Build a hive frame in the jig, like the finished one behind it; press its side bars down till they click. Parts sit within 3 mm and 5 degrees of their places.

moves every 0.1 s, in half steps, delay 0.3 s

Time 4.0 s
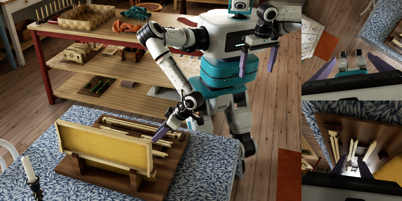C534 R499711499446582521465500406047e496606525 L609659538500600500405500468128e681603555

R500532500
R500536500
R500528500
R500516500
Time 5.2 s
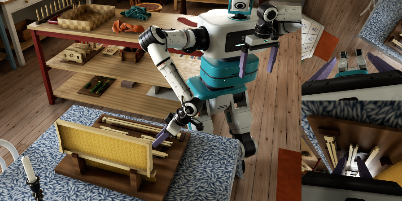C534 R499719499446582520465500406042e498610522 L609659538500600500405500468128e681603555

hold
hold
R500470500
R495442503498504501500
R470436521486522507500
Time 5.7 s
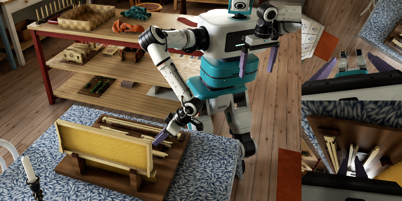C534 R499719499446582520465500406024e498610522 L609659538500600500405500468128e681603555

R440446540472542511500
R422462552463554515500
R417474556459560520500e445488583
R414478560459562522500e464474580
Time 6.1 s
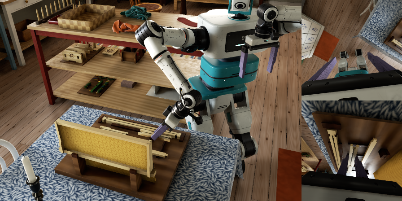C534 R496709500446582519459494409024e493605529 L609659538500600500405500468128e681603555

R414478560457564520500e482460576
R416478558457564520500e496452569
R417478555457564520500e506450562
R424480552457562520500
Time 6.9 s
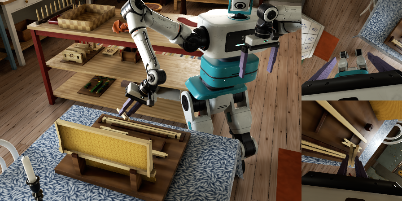C534 R462699523443580517418443494024e480592562 L609659538500600500405500468128e681603555

R457488530457562520500
R464490526456562519500
R470492521456562517500
R473492518456562517500
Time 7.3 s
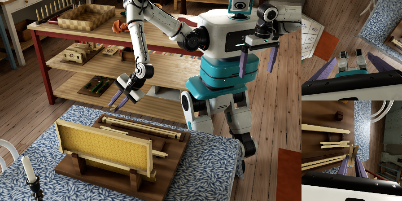C534 R449695532441579518436441549024e481587571 L609659538500600500405500468128e681603555

R477492517456562517500
R479494517456562519500
R479496517458560518500
R482500514460556516500
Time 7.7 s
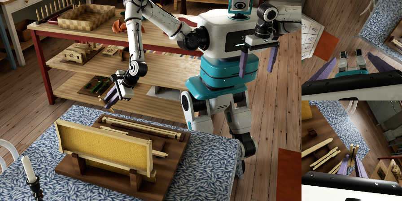C534 R442694536440578520476459588024e481587575 L609659538500600500405500468128e681603555

R485506510465548514500
R490522506479528509500
R495532503493510504500
R500524500
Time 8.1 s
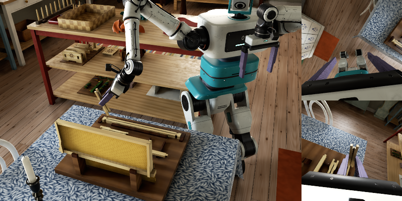C534 R437693540440577522522489597024e480588578 L609659538500600500405500468128e681603555

R500510500500500500500
R502504501
hold
hold
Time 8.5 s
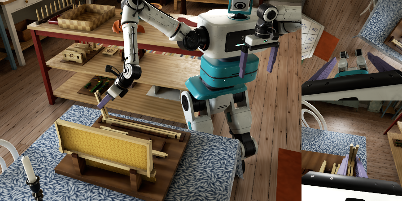C534 R436698540440576523535500594024e477591576 L609659538500600500405500468128e681603555

hold
hold
R496504507
R494508513501502498500
R495508511
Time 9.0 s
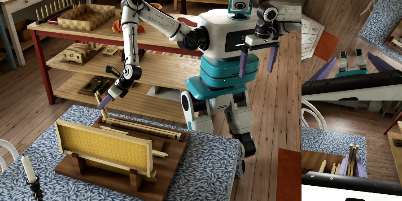C534 R436698540440576523535500594024e477591576 L609659538500600500405500468128e681603555

R494508507
R495508503
R496506501501500502500
R505502497505500514500
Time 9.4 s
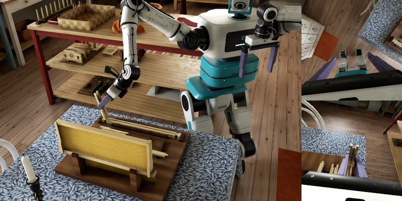C534 R435700543441577523536499593024e477591576 L609659538500600500405500468128e681603555

R514500493510500525500
R519502493514500533500
R519504493513500530500
R512504495507500519500
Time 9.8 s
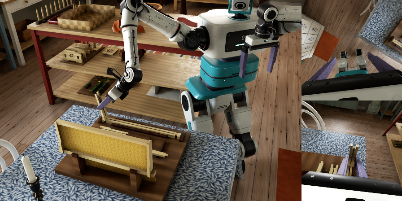C534 R436701542436572525536500593024e476593574 L609659538500600500405500468128e681603555

hold
hold
hold
R500506500
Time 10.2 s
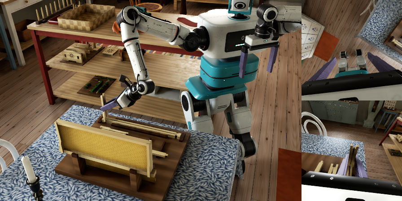C534 R439701541424558530536499593024e473602563 L609659538500600500405500468128e681603555

R499512498
R499516498
R500518500
R500518500
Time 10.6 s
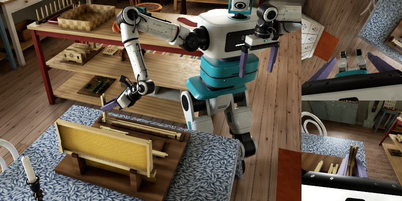C534 R439702541424558530536499593024e473602563 L609659538500600500405500468128e681603555

R500522500
R498522499
hold
hold
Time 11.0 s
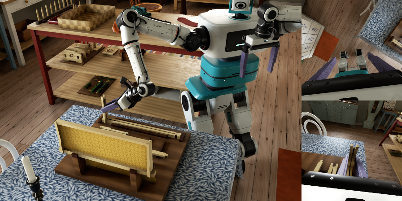C534 R439703541423557530536499593024e472605562 L609659538500600500405500468128e681603555

R498512499
R498504499499498498522
hold
hold
hold
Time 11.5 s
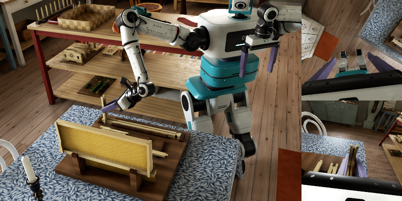C534 R439703541424557530536499593024e472605562 L609659538500600500405500468128e681603555

hold
hold
hold
hold
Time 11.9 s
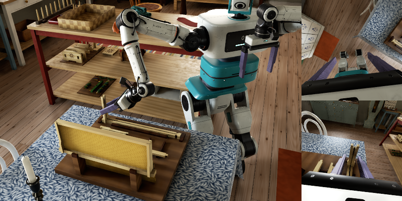C534 R439704541424557529535499594046e472604562 L609659538500600500405500468128e681603555

R525480490
R548466474499500498500
R547478440497500495500e495518488
R537504408496500491500
R522528400497502489500
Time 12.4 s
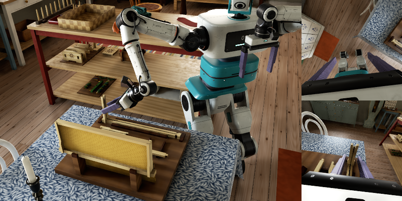C534 R442701539424558529535499594046e472604562 L609659538500600500405500468128e681603555

R509542413496500493500
R501550449499500498500
R501548482
R499532498
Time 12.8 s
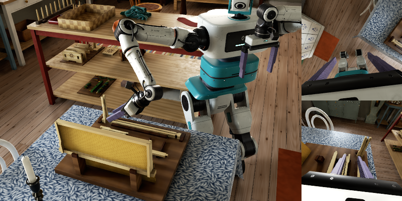C534 R450703521428564528536499593046e470614557 L609659538500600500405500468128e681603555

hold
R500500500498498499500
hold
R500500500
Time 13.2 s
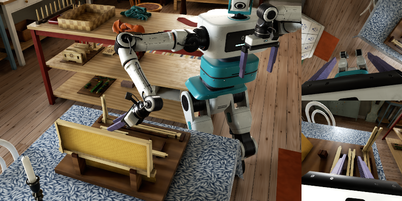C534 R450711517429564528536499593046e468628554 L609659538500600500405500468128e681603555

R500504500500500500495
R500518500
R500532500
R500534500
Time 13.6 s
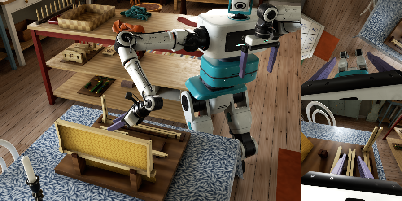C534 R450711517428564527535500594046e468627554 L609659538500600500405500468128e681603555

R500530500
R500518500
hold
hold
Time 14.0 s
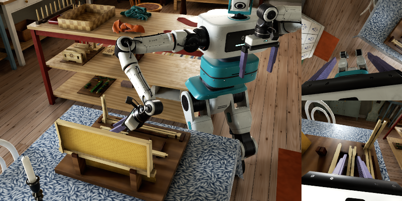C534 R450717517428564527535500594041e468632554 L609659538500600500405500468128e681603555

R500498500500500500460
hold
R500500500
hold
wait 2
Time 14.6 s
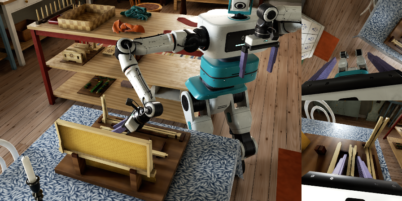C534 R450718517428564527535500594035e468634553 L609659538500600500405500468128e681603555

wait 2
R500470500
R506444500499500498500
R531440494493500481500
R558456491488500466500
R577472490483502456500
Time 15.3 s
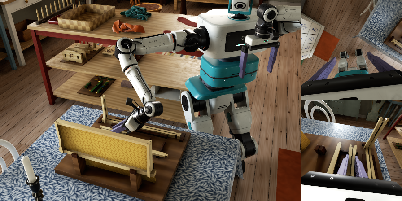C534 R450716517428564527535500594024e468632554 L609659538500600500405500468128e681603555

R590482489482502452500
R599484485482500452500
R606484485480500451500
R608484483480500449500
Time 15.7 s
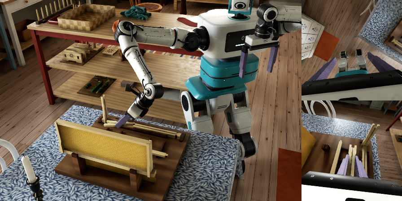C534 R461706515444580521535500594024e469614559 L609659538500600500405500468128e681603555

R610480484480500449500
R612478484480500449500
R612476482480500449500
R612476482480500449500
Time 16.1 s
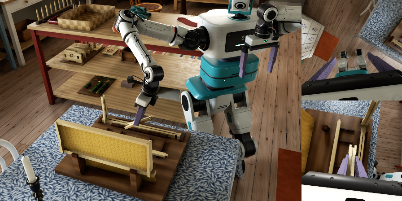C534 R483702512476597509535500594024e469607569 L609659538500600500405500468128e681603555

R610476482482500450500
R600478483483500454500
R587488486486500461500
R554510492490500477500
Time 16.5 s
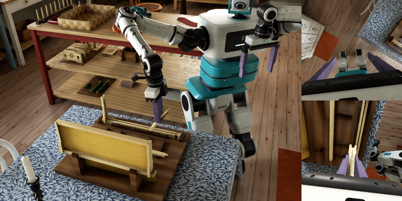C534 R507697510512599495535500594024e468607578 L609659538500600500405500468128e681603555

R521528497496500491500
R504524499
R501510498
R500504500500500500500
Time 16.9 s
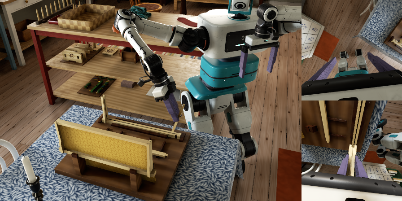C534 R524695507538591486535500594024e467611581 L609659538500600500405500468128e681603555

hold
hold
hold
hold
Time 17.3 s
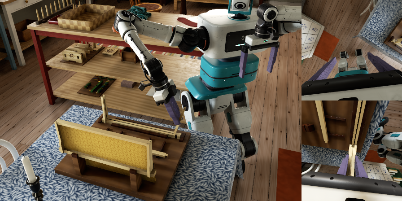C534 R525698507539591485535500594024e467612580 L609659538500600500405500468128e681603555

R505504503
R509508506
R510508503
R507506498
R507506498
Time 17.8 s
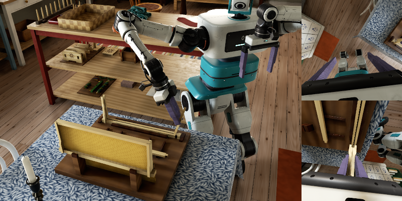C534 R526699508539591486535500594024e467612580 L609659538500600500405500468128e681603555

R504506499499500498500
R495504505493500486500
R484502506488500474500
R479504509488500468500
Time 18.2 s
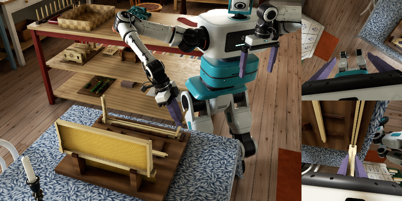C534 R527701507540591485535500594024e466612579 L609659538500600500405500468128e681603555

R480504507489500470500
R488502505494500484500
hold
hold
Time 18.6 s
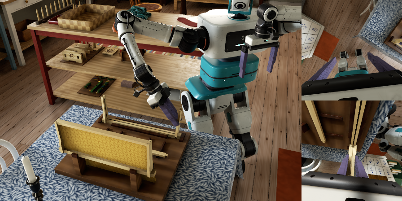C534 R524701509556580479535500594024e466614587 L609659538500600500405500468128e681603555

hold
hold
hold
R498502501
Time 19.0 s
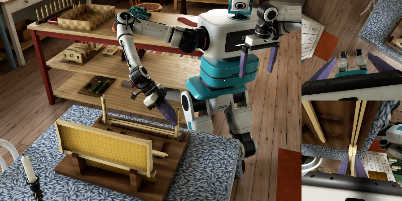C534 R523701509560577477535500594024e466616590 L609659538500600500405500468128e681603555

hold
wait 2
R498508501
R498516501
R498520501
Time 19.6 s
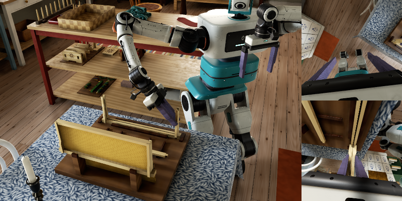C534 R523702509560577477535500594024e465617590 L609659538500600500405500468128e681603555

R498518501
R498520501
R498524501502500501500
hold
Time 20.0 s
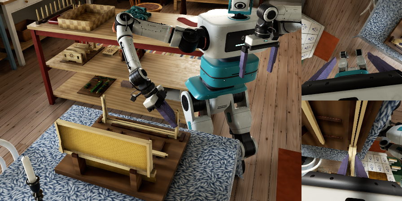C534 R523704509560577477535500594024e465617589 L609659538500600500405500468128e681603555

hold
R498514501
R498508501503500503522
R498506501
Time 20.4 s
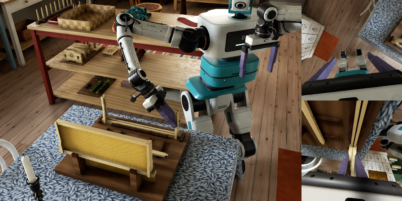C534 R523704509561575477535500594024e465618589 L609659538500600500405500468128e681603555

hold
R498506501501500502500
hold
hold
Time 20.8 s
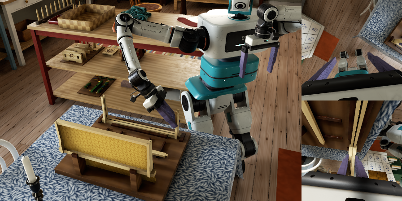C534 R523704509561576477535500594024e465618589 L609659538500600500405500468128e681603555

hold
hold
hold
hold
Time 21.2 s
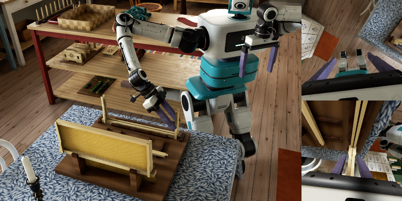C534 R523705509560577477535500594046e465618589 L609659538500600500405500468128e681603555

hold
R502498501
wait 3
R480476507
R458452510499500502474
R432444492498502514500
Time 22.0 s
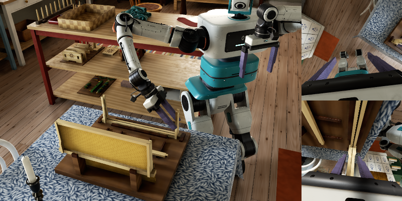C534 R523704509560577478535500594046e465617589 L609659538500600500405500468128e681603555

R411450468499504527500
R398458446500504537500
R394466430499504543500e499484456
R394470422498506545500
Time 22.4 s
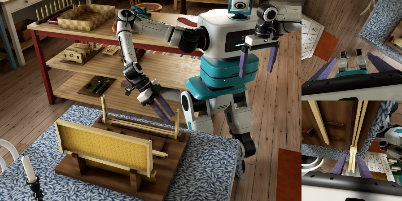C534 R514696509557579476536502593046e467614594 L609659538500600500405500468128e681603555

R395470420496506545500
R400472416497506543500
R406474409498506539500
R414480403498504532500
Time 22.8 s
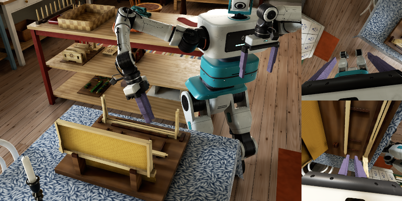C534 R492688495530592474537514592020e467610586 L609659538500600500405500468128e681603555

R423486401497502526500
R441494418497502520500
R460502440498502514500e501578442
R467504452497500512500e504610439
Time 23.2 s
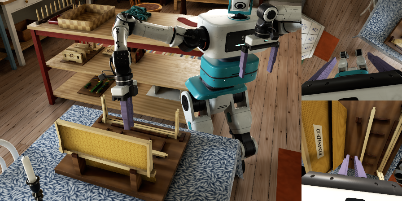C534 R472682476503596472534525591020e467613569 L609659538500600500405500468128e681603555

R473514460500502508500e514620440
R483530471e517578459
R493530480499500504500e510532478
R496520491e503512497
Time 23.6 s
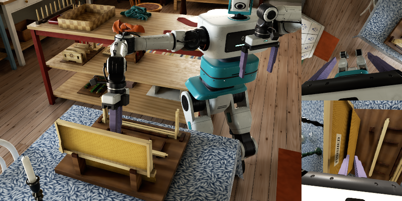C534 R462681461493595471532530590020e468632554 L609659538500600500405500468128e681603555

R499506496e500502500
Re501502498
hold
hold
